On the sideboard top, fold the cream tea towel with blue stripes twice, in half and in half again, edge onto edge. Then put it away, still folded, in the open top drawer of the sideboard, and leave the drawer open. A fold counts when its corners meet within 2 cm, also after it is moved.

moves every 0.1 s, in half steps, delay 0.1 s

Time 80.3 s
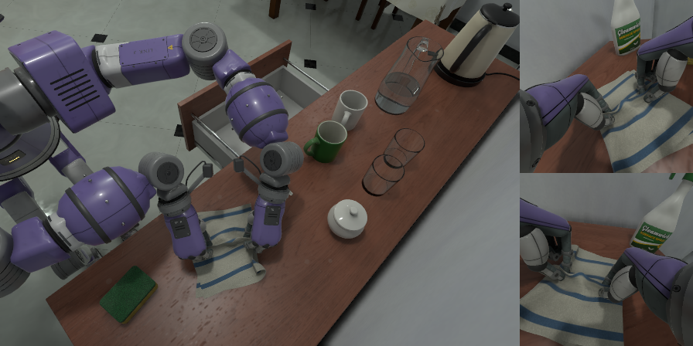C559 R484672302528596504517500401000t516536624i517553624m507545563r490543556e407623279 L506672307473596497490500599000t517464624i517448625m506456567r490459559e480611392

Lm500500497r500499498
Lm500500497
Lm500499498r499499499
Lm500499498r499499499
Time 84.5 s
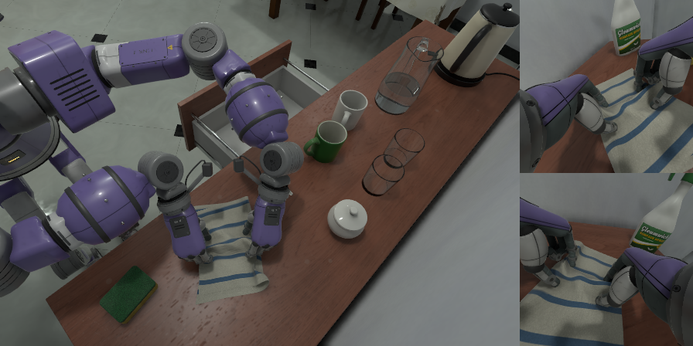C559 R484672302528596504517499401038t515509626i515581627m506544574r490540566e407623279 L506672307473596497490500599040t516490626i515414627m506456574r490460566e480611392

Rt500481496i500525495 Lt499522496i501482496
Rt500486497i501517496 Lt499515497i501488497
Ri500510497 Lt499509497
Ri500500501 Lt499502499i500503501
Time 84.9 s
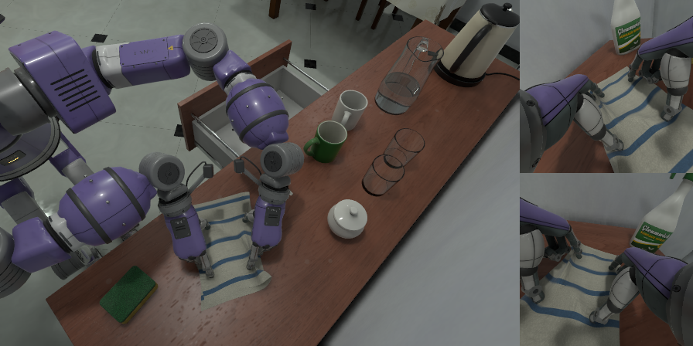C559 R484673302527596504517500401070t516490623i515607622m506544574r490540566e407623279 L507672307473596497490500599071t515512622i516396623m506456574r490460566e480611392

Rt499499500i500492503 Lt500493501i499507502
Rt499502500i500489503 Lt500488503i499513503r500499499
Rt500513503i500486503r500500499 Lt501492502i500505501r500499500
Rt500525504i500477503m500500497r500500497 Li500503501
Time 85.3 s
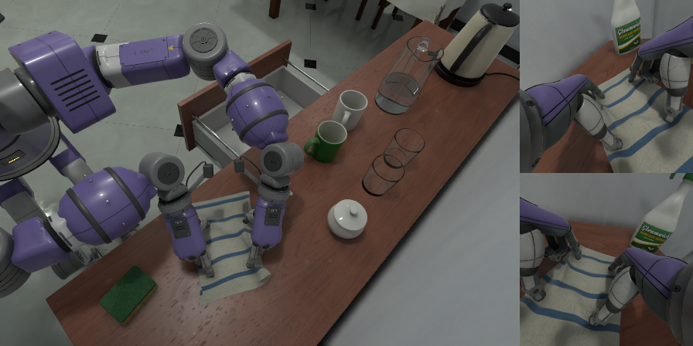C559 R484672302527596504517500401065t515491623i516599625m506544574r490540566e407623279 L507672307473596497490500599059t515504624i515404625m506456574r490460566e480611392

Rt501534502i501470501
Rt500522501i500480501m500500497r500500497
Rt499508499i500493499m500500497r500500497
Rt499509497i500490497m500500497
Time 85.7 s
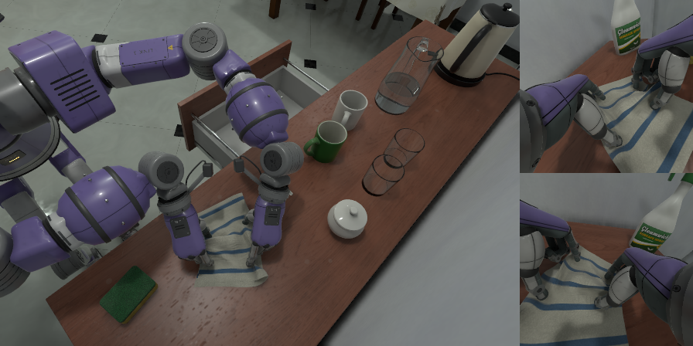C559 R484672302528596504517499401027t516518626i516577627m506544570r490540562e407623279 L507672307473596497490500599057t516502624i515404626m506456574r490459566e480611392

Rt499509497i500490497m500500497r500500497 Lt499500500
Rt499507498i499492498m500500497r500501497 Li500500499
Rt499502500i499498500m500500497
Rt499499501m500500499r500502499
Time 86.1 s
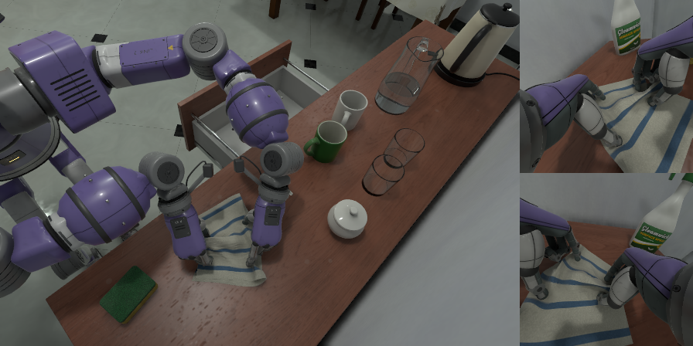C559 R484672302528596504517499401016t516525623i516569624m506544567r490541559e407623279 L507672307473596497490500599057t516502624i515404625m506456574r490459566e480611392

Ri500501501m500500501r500501501 Lt499501500
Rm500500503r500500503
R500502500t500498500i500502500 L500498500t499494500i500507500
R500496500t499492501i499507501m500500504r500499504 L500494500t499489500
R500486500t499486501i499513501m500500505r500499505 L500484500i500507501
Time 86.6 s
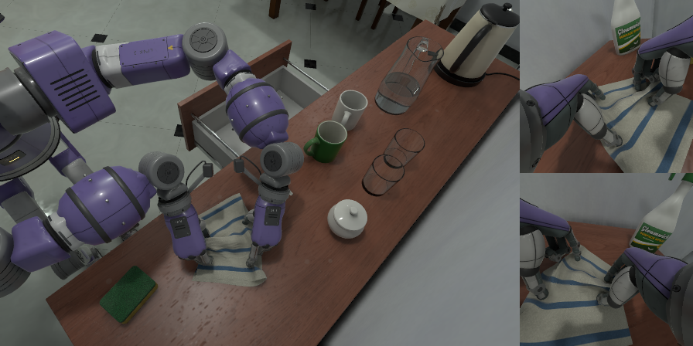C559 R484672302527596504517499401018t515524624i516570625m506544569r490541561e407623279 L507672307473596497490500599053t515500625i515408625m506456574r490459566e480611392

R500472500t500485500i500514500m500500505 L500470500t500496500i500505501
R500460500i500509500 L500460500t500494500i500510500
R500456500r500500501 L500456500t502476498i502527497m500500498r500500497
R500460500 L500460500t500499500i500499500m500500501r500501500
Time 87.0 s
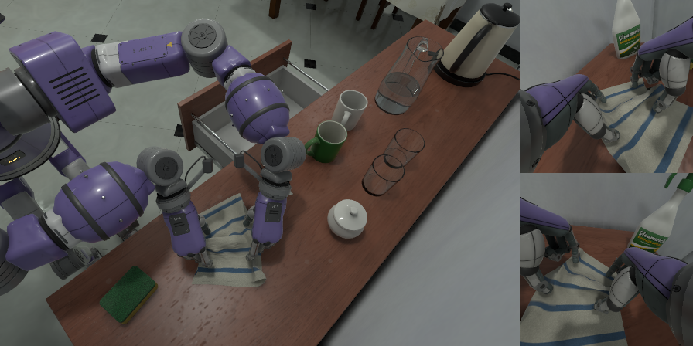C559 R484666302527596505517500401040t515509624i515585626m506544574r490540566e407619279 L507666307473596497490500599039t515490625i515418626m506456574r490459566e479608393

R500470500 L500470500i499492500m500500501
R500482500 L502482499t499513500
L502494499
L499498498t500502500
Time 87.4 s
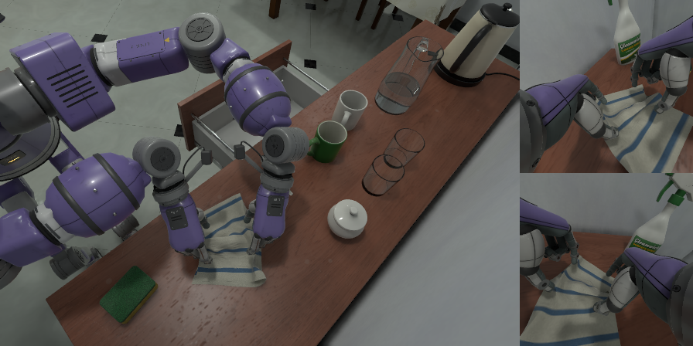C559 R484660302527596505517500401041t515508624i515585626m506544574r490540566e407617280 L507660307473596497490500599041t515491624i515415625m506456575r490460566e479606393

hold
R500500500
hold
hold
R508498485496486497500 L479498502488494499500
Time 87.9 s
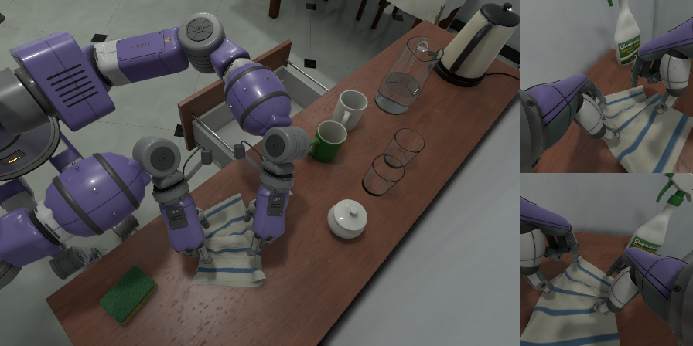C559 R484660302527596505518500402041t515508624i515585626m506544574r490540566e407617280 L506660307473596497489500599042t515492624i515415625m506456575r490460566e479606393

R514496467495470496500 L454494504478486498500
R516494457493462495500 L439490505472482499500
R517494459493462495500 L437490502472484499500
R518496458494464494500 L440492503472484499500
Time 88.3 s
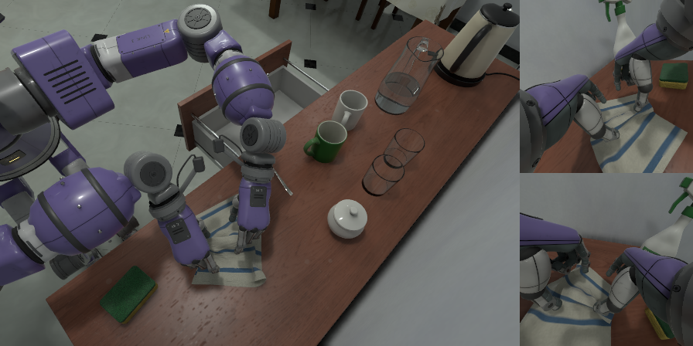C559 R488659295529595507540494408041t515508624i515585626m506544574r490540566e402616271 L496658307475594478479517596042t515492624i515415625m506456575r490460566e475610408

R519496456494464494500 L440492503472484499500
R517500457494464494500 L438494504470482500500
R517506459494464494500 L438502504471484502500
R513524470495472496500 L453520501478488501500
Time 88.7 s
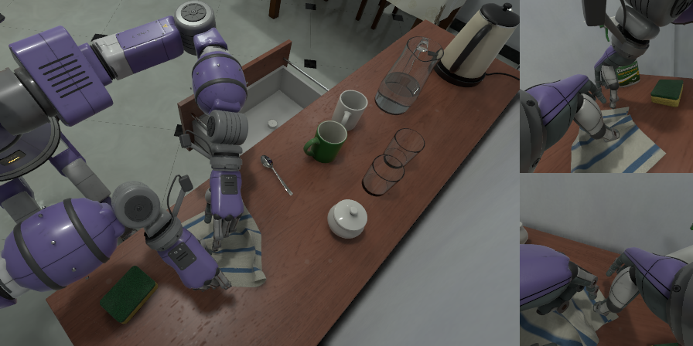C559 R491659286531595511562489422041t515508624i515585626m506544574r490540566e396617262 L484657306480588456468536587042t515492624i515415625m506456575r490460566e469617421

R509542479496480497500 L469540501487492500500
R505550488 L485548501
R502544495 L496544500
R500532500 L500536500
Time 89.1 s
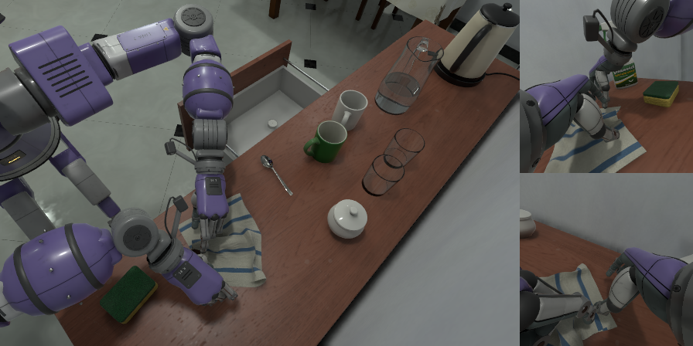C559 R493668283530595512568487428041t515508624i515585626m506544574r490540566e394622259 L479665306481585450465542584042t515492624i515415625m506456575r490460566e468620423

R500524500 L500526500
R501512502 L500514500
hold
R500504500 L502506499500500500500
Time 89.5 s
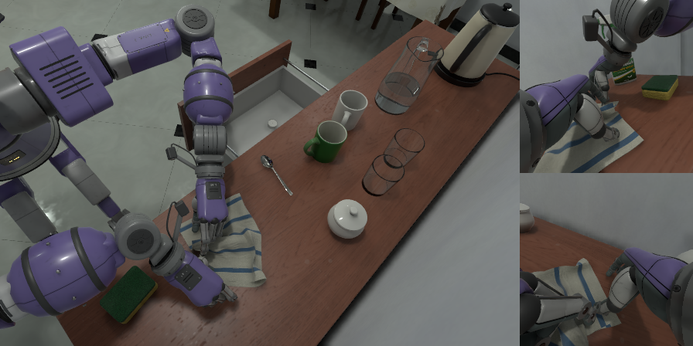C559 R493671283531594512568487428041t515508624i515585626m506544574r490540566e394624259 L479668306481585450465542584040t516490624i515415625m506456575r490460566e469620422

Lt499502500
hold
R503504496 L501506502
R510504485499504498500t499500501 L497504504500502500500t498503500
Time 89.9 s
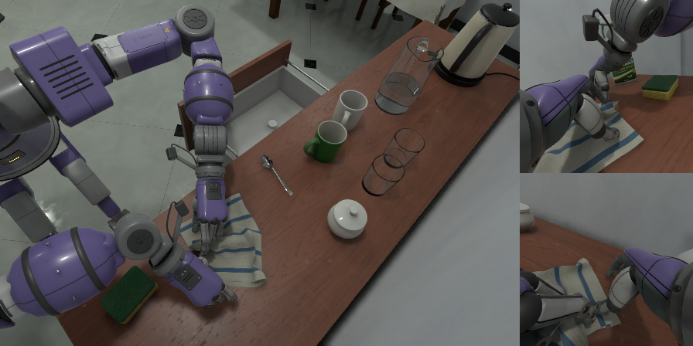C559 R493671283531594512568487428041t516508624i515585626m506544574r490540566e394624259 L479668306481585450465541584040t516490624i515415625m506456575r490460566e469620422

R518504474499510498500 L495504507
R523504467500512500500 L493504508500502500500t498505500
R522504465498514501500t498503500 L493504508500502500500
R522504465498514501500t498504500 L493504508500504500500t499506500
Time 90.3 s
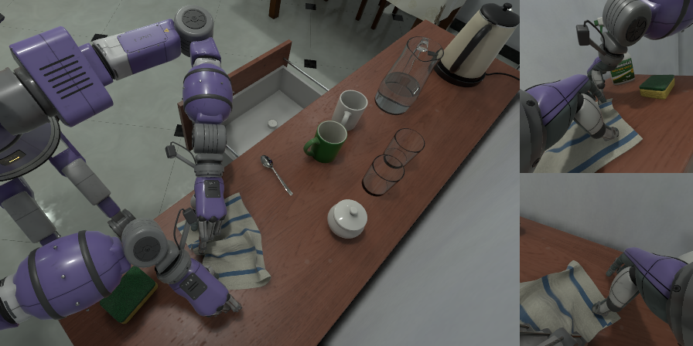C559 R497671277531594510563487423043t516506625i515585626m506544574r490540566e396624262 L478668308481585450466542584039t515489624i515415625m506456575r490460566e468621423

R522504465499514498500t498504500 L491504509t499507500
R523504467499512498500t498504500 L491504509
R521504471499512498500 L493504508500502500500t499508499
R515504481
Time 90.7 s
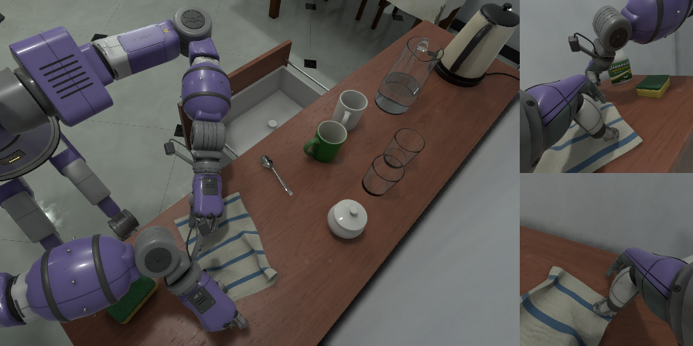C559 R501671270532594507555487417042t515508625i515585626m506544574r490540566e399625265 L476668310480585450468542585040t515490624i515415625m506456575r490460566e466623425

Lt499508499
Rt498504499 L498504501
Lt499507500
hold
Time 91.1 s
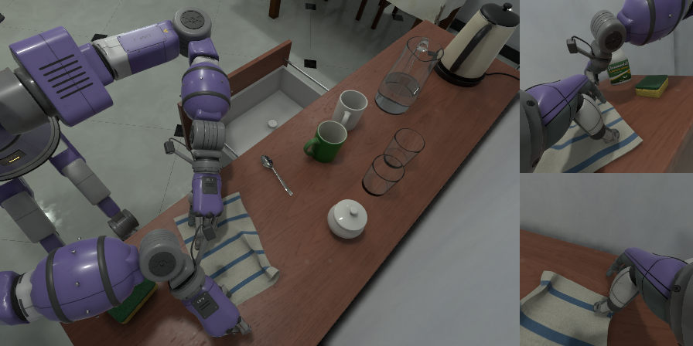C559 R502671270533594507555487417040t515509624i515585626m506544574r490540566e399625266 L476668310480584450468542585041t515492624i515415625m506456575r490460566e466623426

hold
Rt499502500
R501502497t499504500i500499499 Lt499501500i500503500
R501494497t500506501i500496500 L501496502t500495500i500506500m500500499
R499484498t501521498i501481498m500500498r500500498 L501486502t501481498i502519498m500500497r500499498
R497464504t500504500i500495500m500499500r500501500 L506466499503500501500t500495500i500504500m500500499r500499500
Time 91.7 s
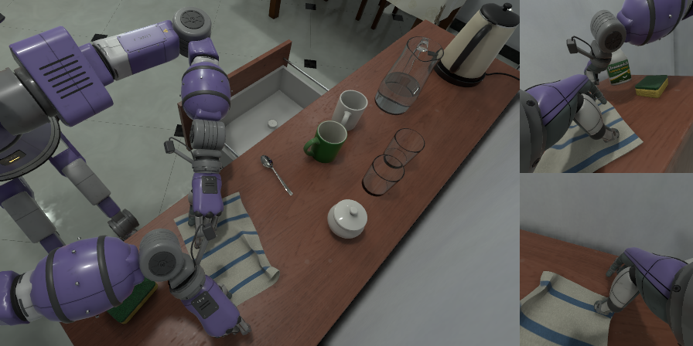C559 R502670270533594506555487417030t515516624i515579625m506544574r490540566e399624266 L476667310480585451468542585032t515486624i515423625m506456573r490460566e466624426

R491452514501500502500t500495500i500503500m500500501r500500501 L514454497506498503500t500503500i500495500m500500501
R478460535504500503500m500500501r500500501 L531464495514494506500
R466480555506498503500 L548484492523490508500
R460492565509498504500 L559496491528488510500
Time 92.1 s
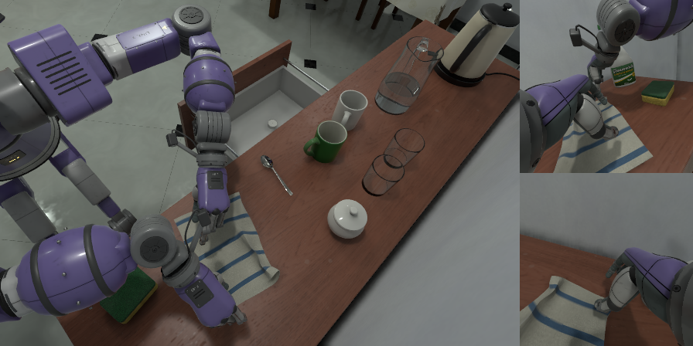C559 R496662278531595510555490417036t515512624i515582625m506543574r490540566e398619264 L484660309478589461462529588037t515488624i515418625m506456574r490459566e468618423

R460496565509498504500 L561500490528488510500
R459498567509498504500 L561502490528486510500
R460500565509498504500 L559504491528486510500
R463500558507498505500e500504500 L553504492524488507500
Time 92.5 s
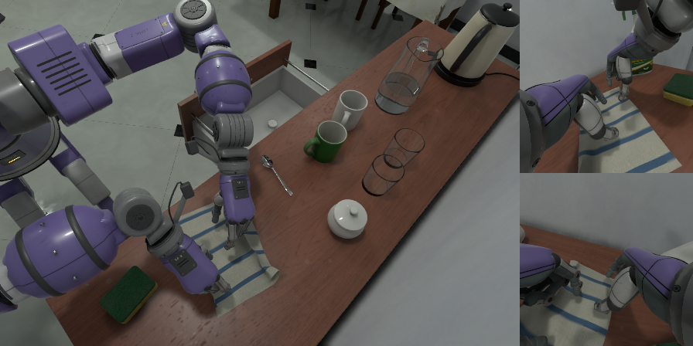C559 R489661290529595515556496417036t515511624i515582625m506543574r490540566e397618263 L495661308474593475453510588037t515489624i515418625m506456574r490459566e473608411

R471500547506498503500 L544504492522492506500
R483500527 L525502496513494502500
hold
R498500501501500502500 L500500500500500500500
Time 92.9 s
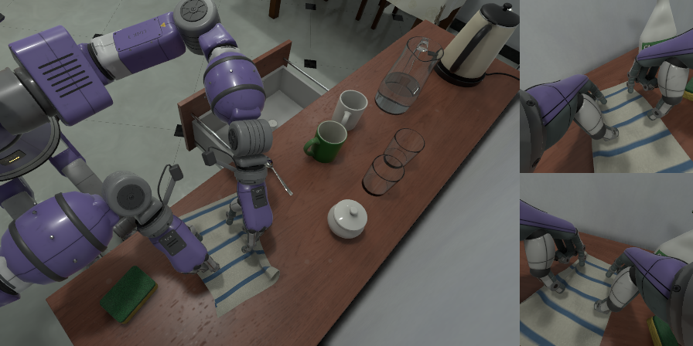C559 R484661297528594518557499418036t515511624i515582625m506543574r490540566e397619263 L500661307472595483449500586037t515489624i515418625m506456574r490459566e474603405

R500500500 L500500500
hold
hold
R499524503500502500500 L498524501500502500500
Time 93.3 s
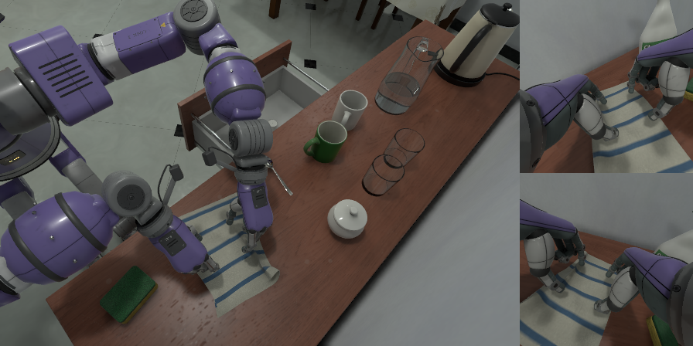C559 R484661297527595518557500418036t515511624i515582625m506543574r490540566e397619263 L500661307472594483449500586037t515489624i515418625m506456574r490459566e475604404

R498546505500504500500 L498546501500504500500
R499550503 L500548500
R500538500 L500536500
R499528498 L498528501
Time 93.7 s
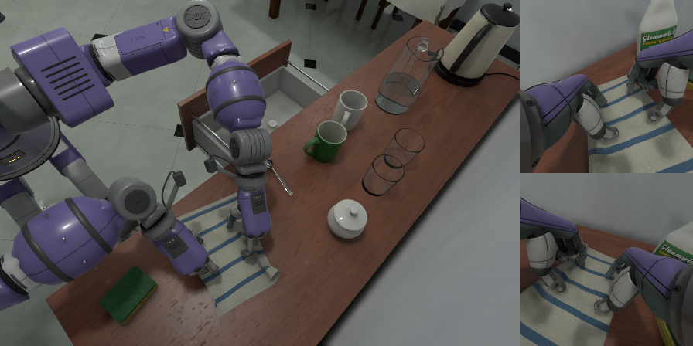C559 R484670298527595518555500417036t515511624i515582625m506543574r490540566e397623263 L500670307471594484451500587037t515489624i515418625m506456574r490459566e476606403

R500522500 L500522500
R500514500 L500514500
hold
Lt500499501
